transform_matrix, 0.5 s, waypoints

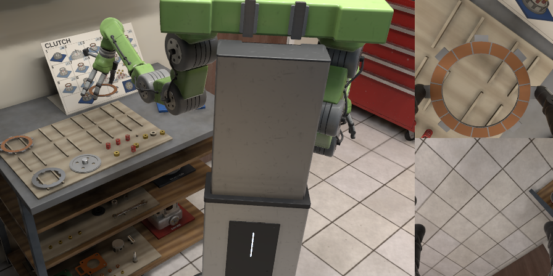R 349 -296 85, 0 0 -100, 0 100 0, 126, tips 18 -74 147, 18 74 147, -18 74 147, -18 -74 147. L 477 588 148, 6 29 -95, 98 -20 0, 126, tips 18 98 131, 18 -104 128, -18 -69 145, -18 63 147. Base. Camera -1082 102 976, 83 3 -55, 6 -100 3
right matrix: -1.000 0.000 -0.002 0.349 0.000 1.000 -0.001 -0.296 0.002 -0.001 -1.000 0.085; gripper: 0.126; thumb: 0.018 -0.074 0.147; index: 0.018 0.074 0.147; middle: -0.018 0.074 0.147; ring: -0.018 -0.074 0.147
left matrix: 0.196 0.979 0.059 0.477 0.934 -0.205 0.294 0.588 0.300 -0.003 -0.954 0.148; gripper: 0.126; thumb: 0.018 0.098 0.131; index: 0.018 -0.104 0.128; middle: -0.018 -0.069 0.145; ring: -0.018 0.063 0.147
base: 0.000 0.000 0.000

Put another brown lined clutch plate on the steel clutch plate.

right matrix: -1.000 0.000 -0.002 0.350 0.000 1.000 0.001 -0.297 0.002 0.001 -1.000 0.085
left matrix: 0.299 0.950 0.093 0.554 0.906 -0.313 0.284 0.485 0.298 -0.001 -0.954 0.157; index: 0.018 -0.105 0.126; middle: -0.018 -0.059 0.148; ring: -0.018 0.051 0.148
